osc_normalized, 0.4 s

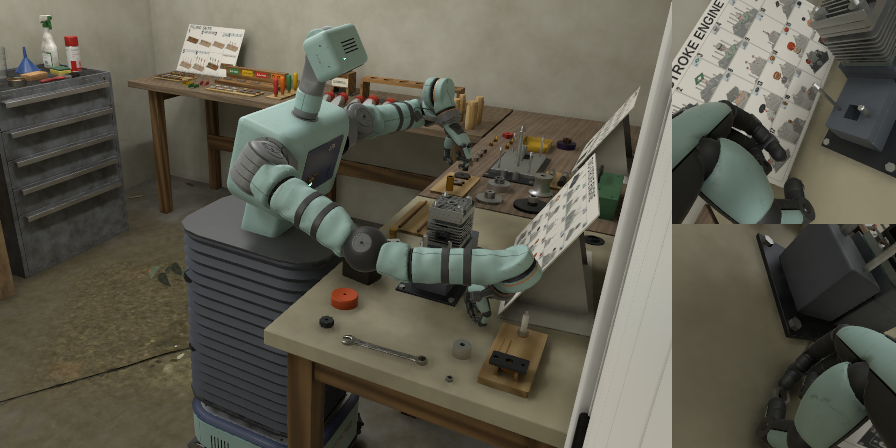R 601 -169 -3, 0 0 -100, -67 75 0, 3, tips 15 27 90, 15 49 91, 5 37 60. L 419 220 192, 0 0 -100, -91 42 0, 10, tips 15 -23 90, 15 -56 91, 5 -37 62. Base. Camera 817 -1274 694, -41 82 -41, 89 46 3

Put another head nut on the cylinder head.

[0.000, 0.001, 0.015, 0.000, 0.000, 0.000, 1.00, 0.000, 0.000, 0.000, 0.000, 0.000, 0.000, 0.000, 0.000, -0.019, 0.000, 0.000, 0.000, 0.000, 0.000, 0.000, 0.67, -0.007, 0.018, 0.000, -0.006, -0.023, -0.002, 0.000, 0.000, 0.000, 0.000, 0.000, 0.000]
